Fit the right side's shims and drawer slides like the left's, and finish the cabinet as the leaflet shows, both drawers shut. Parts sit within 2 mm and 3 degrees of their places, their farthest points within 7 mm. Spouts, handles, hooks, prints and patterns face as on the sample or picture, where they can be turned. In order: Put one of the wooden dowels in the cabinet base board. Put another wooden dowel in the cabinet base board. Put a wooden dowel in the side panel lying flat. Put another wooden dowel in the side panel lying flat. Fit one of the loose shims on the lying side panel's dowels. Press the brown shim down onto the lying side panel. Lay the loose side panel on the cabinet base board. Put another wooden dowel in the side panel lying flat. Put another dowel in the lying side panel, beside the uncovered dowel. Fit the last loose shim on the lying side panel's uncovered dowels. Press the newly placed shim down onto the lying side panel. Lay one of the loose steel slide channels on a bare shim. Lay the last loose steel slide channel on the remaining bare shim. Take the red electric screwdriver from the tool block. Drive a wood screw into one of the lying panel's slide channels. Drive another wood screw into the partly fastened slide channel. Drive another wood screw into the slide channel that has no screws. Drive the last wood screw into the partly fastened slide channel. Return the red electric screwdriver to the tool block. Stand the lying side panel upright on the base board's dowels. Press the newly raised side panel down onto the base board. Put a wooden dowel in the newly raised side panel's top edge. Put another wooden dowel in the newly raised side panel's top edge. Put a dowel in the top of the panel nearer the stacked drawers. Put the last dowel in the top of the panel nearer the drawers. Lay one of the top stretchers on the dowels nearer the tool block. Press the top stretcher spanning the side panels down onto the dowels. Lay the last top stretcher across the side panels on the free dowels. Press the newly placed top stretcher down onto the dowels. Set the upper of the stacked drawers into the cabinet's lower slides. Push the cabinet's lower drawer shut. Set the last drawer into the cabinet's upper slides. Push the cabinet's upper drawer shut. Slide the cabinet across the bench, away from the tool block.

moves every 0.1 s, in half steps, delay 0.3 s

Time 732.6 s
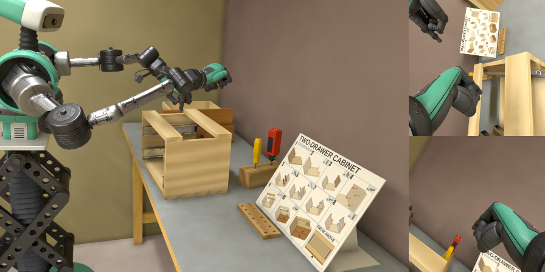C516 R515549575545563564552424538000t521544581i517548625m506544574r490540566l478539560e413568499 L482576604520591537412500547000t521456580i518454624m506457575r490460566l478461559e404545668

R500498500 L500500500
hold
hold
B501501502
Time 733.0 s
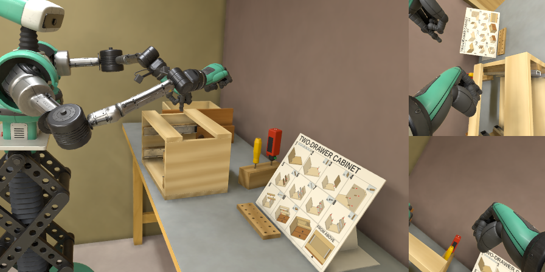C516 R515549575545563564552424538000t521544581i517548625m506544574r490540566l478539560e413568499 L482577604520591537412500547000t521456580i518454624m506457575r490460566l478461559e404545668

B504502510
B509505522
B515507534
B520510545
B524513555
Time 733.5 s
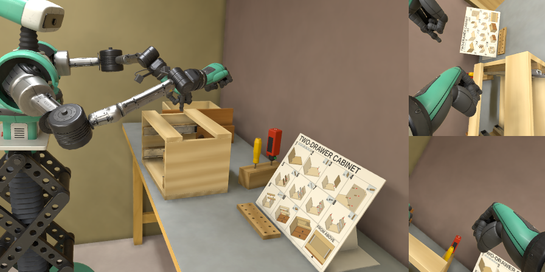C516 R517548580543562565551423539000t521544581i517548625m506544574r490540566l478539560e417568502 L483576609519591538410500544000t521456580i518454624m506457575r490460566l478461559e403545671

B527515564
B529516571
B531518577
B533519580
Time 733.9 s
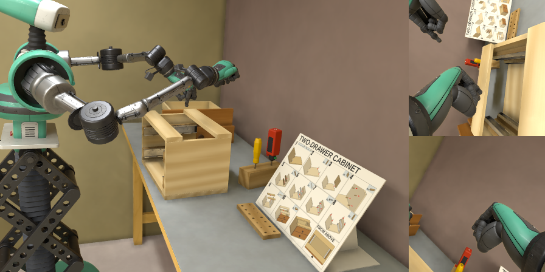C516 R525549610535562570546424545000t521544581i517548625m506544574r490540566l478539560e438568523 L488577633514591540405500532000t521456580i518454624m506457575r490460566l478461559e399545687

B534520582
B534519582
B533519581
B532518577
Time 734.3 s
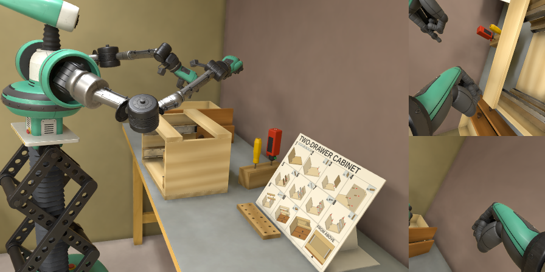C516 R528549668516563576533424556000t521544581i517548625m506544574r490540566l478539560e464568558 L486577682503591542400500508000t521456580i518454624m506457575r490460566l478461559e389545709

B530517571
B527515564
B523512555
B519510546
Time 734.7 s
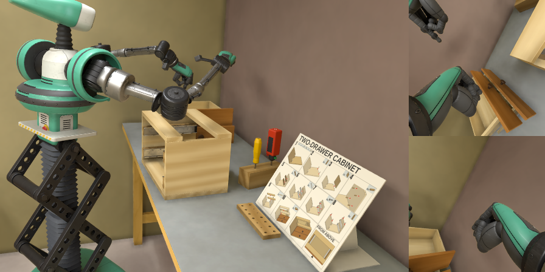C516 R520549715501563578521424561000t521544581i517548625m506544574r490540566l478539560e481568598 L476577719495591541401500488000t521456580i518454624m506457575r490460566l478461559e374545729

B514507535
B509505523
B505502511
hold
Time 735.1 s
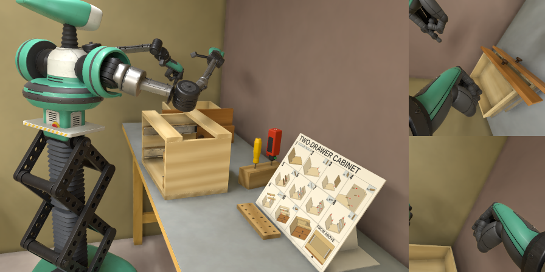C516 R508549748489563577512424564000t521544581i517548625m506544574r490540566l478539560e486568624 L464577746489591540404500473000t521456580i518454624m506457575r490460566l478461559e362545739

hold
R500500497
hold
hold
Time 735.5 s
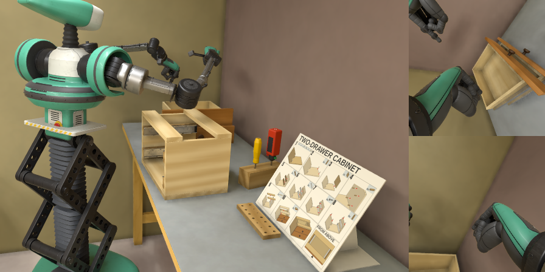C516 R505549754487563577510424564000t521544581i517548625m506544574r490540566l478539560e487568628 L461577751488591540405500470000t521456580i518454624m506457575r490460566l478461559e361545740

L498500501
hold
hold
hold
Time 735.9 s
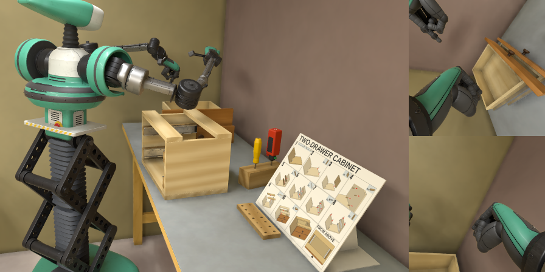C516 R505549754487563577510424564000t521544581i517548625m506544574r490540566l478539560e487568627 L461577751488591540405500470000t521456580i518454624m506457575r490460566l478461559e361545740

Lt500499505i499492502m500500502
Lt499504522i498480504m500497517
Lt496524540i501461504m499479539
Lt495547537i502452500m500455545l501500500
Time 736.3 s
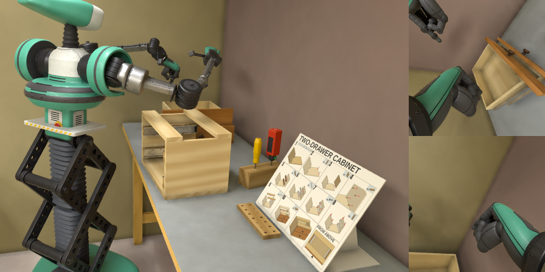C516 R505549754487563577510424564000t521544581i517548625m506544574r490540566l478539560e487568627 L461577751488591540405500470000t521456581i518453624m506457575r490460566l478461559e361545740

Lt496548520i506460497m501447531
Lt498532503i504477496m501458510
Lt499515498i504489497m501478500
hold
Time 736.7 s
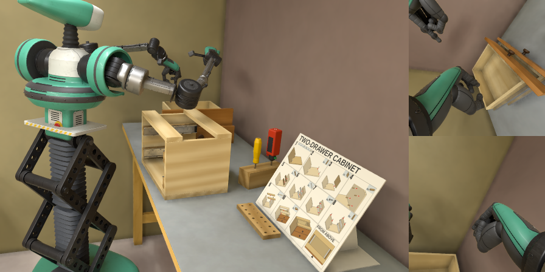C516 R505549754487563577510424564000t521544581i517548625m506544574r490540566l478539560e487568627 L461577751488591540405500470056t516489625i518412628m505425622r490460566l478461559e361545740

hold
hold
hold
hold
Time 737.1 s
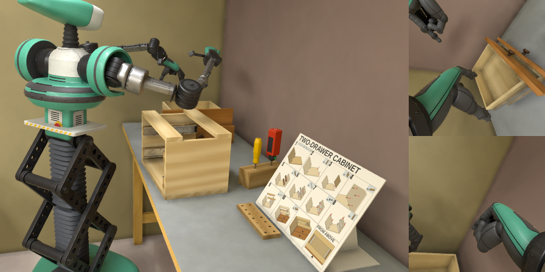C516 R505549754487563577510424564000t521544581i517548625m506544574r490540566l478539560e487568627 L461577751488591540405500470096t515512623i523396625m506394625r490460566l478461559e361545740

hold
Rt499500509i499510502m500500505
Rt497490531i500528504m499506524
Rt495465542i501545502m498530544
Rt495447531i506545498m500553542l501500500
Rt497459512m501549523
Rt499477499i504513496m501533505
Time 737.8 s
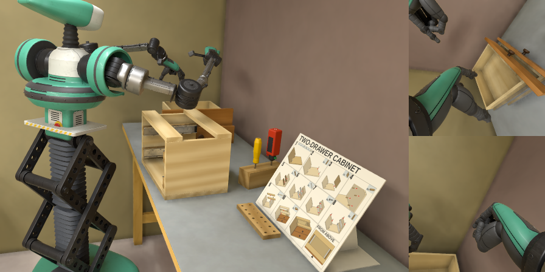C516 R505549754487563577510424564002t519540603i516567628m505546592r490540566l478539560e487568627 L461577751488591540405500470096t515512623i523395625m506394625r490460566l478461559e361545740

Rt500491498i503506498m501515500
hold
Rm500503500
Ri500503499
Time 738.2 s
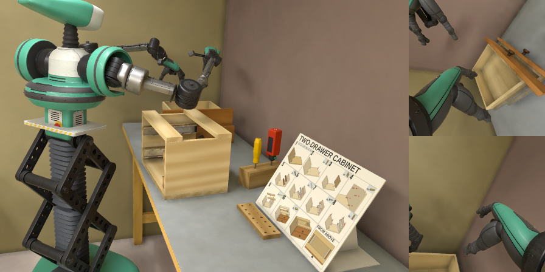C516 R505549754487563577510424564096t515490624i523602625m506604625r490540566l478539560e487568627 L461577751488591540405500470096t515512623i523395625m506394625r490460566l478461559e361545740

hold
hold
R504510505494506502500t500504501i500495501m500495500 L498518501t500491501i500505500m500505500
R507522510489514506500t500509501i500489501m500489500 L497538502t500485501i500510500m500510500
R511532514483522508500t500511501i500489500m500488500 L495558504t500485501i500510500m500512500
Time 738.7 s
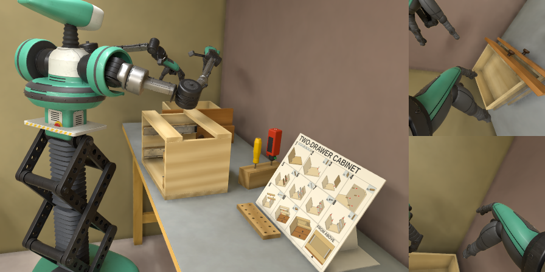C516 R505549754487563577510424564096t515488623i524605625m506606625r490540566l478539560e487568627 L461577751488591540405500470096t515512623i523395625m506394625r490460566l478461559e361545740

R515540516480526510500t500513500i500493499m500488500 L495568504t500487500i501507499m500512500
R518542517481528512500t500512500i500492499m500488500 L497572502t500487500i501508499m500512500
R519544518481528514500t500512500i500489500m500488500 L497570502t500486500i500511500m500512500
R519544518481528514500t500513500i500489500m500488500 L496562501t500487500i500512500m500512500e492524503
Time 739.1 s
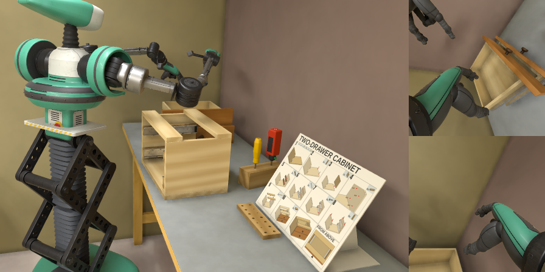C516 R508555756493570571523432569077t515501624i523592626m506593625r490540566l478539560e488565628 L460587751488591540405500470073t515495624i523408626m506407625r490460566l478461559e359550741

R519544518481530514500t500511500i500488500m500488500 L496550501i500512500m500512500
R520546517480530517500t500510500i500489500m500493500 L498528501t500498500i500511500m500510500
R522546519483530518500t500502500i500495500m500495500 Lt500499500i500505500m500505500
R522546519483530518500t500502500i500497500m500497500 Li500501500m500501500
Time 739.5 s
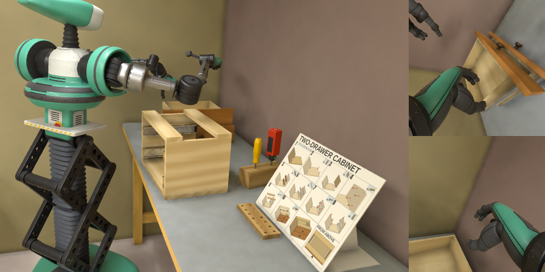C516 R512564759498578563541443571051t515514624i523580626m506579625r490540566l478539560e487565633 L460599752487591540405500470045t515481624i524420625m506421625r490460566l478461559e358556742

R519546518484530519500i500498500m500499500 Lt501489498i499504499m500505499r500500498l501499499
R519546518486530521500t500510498i500493499m500496499r500501498l501501499 Lt500499500i500501500m500501500r501500500l501500500
R520548517486530521500t500502500i500499500m500499500r500501500l501500500e489500546 Lt500493499i500505500m500505499r500500499l500500499
R522548519487530520500i500502500 Lt499504501i500499501m500498501r500500501l500500501
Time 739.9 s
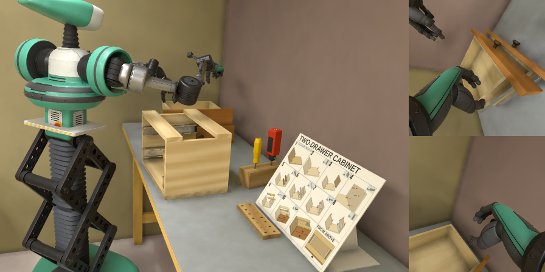C516 R517575763500585552565461565037t515520624i523572626m506572625r490540566l478539560e486567642 L460602752488591540405500470033t515476624i524428625m506429625r490460566l479461559e358556742

R523546518488530521500r500500501 Li500499500
R522548519491528522500
R522548516491528522500 Lt500502500m500499500
R522548516492528523500
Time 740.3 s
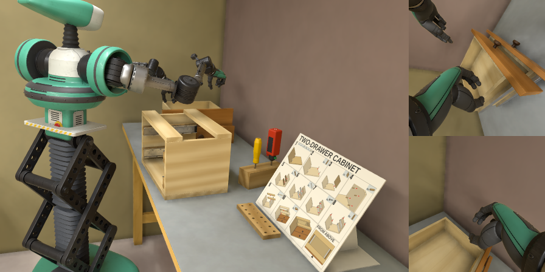C516 R521584766497589545581475554033t515523624i523571625m506571625r490541566l479539560e483568651 L460601752488591540405500470029t515474624i523430626m506430625r490460566l479461559e358556742

R521544514494528522500
R514544512495522516500
R509540508497514510500
R505524504499508506500
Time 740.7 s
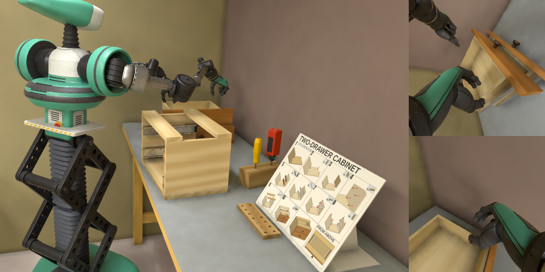C516 R526595770490591541594495535034t515522624i523572625m506571625r490541566l479539560e478568662 L460601752488591540405500470034t515477624i523429625m506428626r490460566l479461560e358556742

hold
hold
R499498498
hold
